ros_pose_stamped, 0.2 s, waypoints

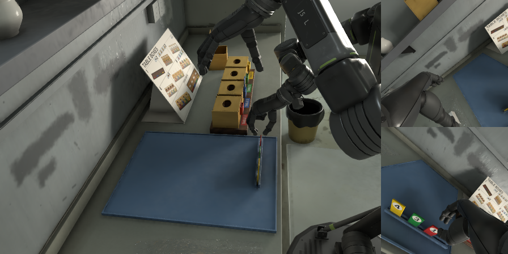R 382 21 116, 11 0 -99, 99 3 11, 16, tips 15 31 124, 24 62 125, 7 62 125, -10 40 66, -22 39 60. L 433 292 473, 0 0 -100, -100 0 0, 96, tips 15 12 123, 21 -106 124, 4 -106 125, -13 -107 122, -28 -104 102. Base. Camera 332 990 793, 24 -80 -56, -97 -23 -9
right_pose: {position: {x: 0.3821, y: 0.0211, z: 0.1164}, orientation: {x: 0.696, y: 0.716, z: 0.037, w: 0.038}}
right_gripper: {position: 0.0160}
right_thumb: {thumb_x: 0.0151, thumb_y: 0.0312, thumb_z: 0.1244}
right_index: {index_x: 0.0236, index_y: 0.0622, index_z: 0.1255}
right_middle: {middle_x: 0.0067, middle_y: 0.0621, middle_z: 0.1253}
right_ring: {ring_x: -0.0102, ring_y: 0.0403, ring_z: 0.0661}
right_little: {little_x: -0.0217, little_y: 0.0388, little_z: 0.0596}
left_pose: {position: {x: 0.4325, y: 0.2921, z: 0.4727}, orientation: {x: 0.707, y: -0.707, z: 0.000, w: 0.000}}
left_gripper: {position: 0.0960}
left_thumb: {thumb_x: 0.0150, thumb_y: 0.0120, thumb_z: 0.1231}
left_index: {index_x: 0.0211, index_y: -0.1057, index_z: 0.1242}
left_middle: {middle_x: 0.0040, middle_y: -0.1062, middle_z: 0.1253}
left_ring: {ring_x: -0.0125, ring_y: -0.1069, ring_z: 0.1215}
left_little: {little_x: -0.0281, little_y: -0.1044, little_z: 0.1022}
base: {forward: 0.0000, left: 0.0000, turn_left: 0.000}

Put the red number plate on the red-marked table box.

right_pose: {position: {x: 0.3815, y: 0.0206, z: 0.1002}, orientation: {x: 0.693, y: 0.719, z: 0.037, w: 0.038}}
right_gripper: {position: 0.0155}
right_thumb: {thumb_x: 0.0153, thumb_y: 0.0317, thumb_z: 0.1243}
right_index: {index_x: 0.0236, index_y: 0.0623, index_z: 0.1255}
right_middle: {middle_x: 0.0066, middle_y: 0.0622, middle_z: 0.1253}
right_ring: {ring_x: -0.0102, ring_y: 0.0401, ring_z: 0.0653}
right_little: {little_x: -0.0214, little_y: 0.0388, little_z: 0.0597}
left_pose: {position: {x: 0.4324, y: 0.2923, z: 0.4727}, orientation: {x: 0.707, y: -0.707, z: -0.001, w: 0.000}}
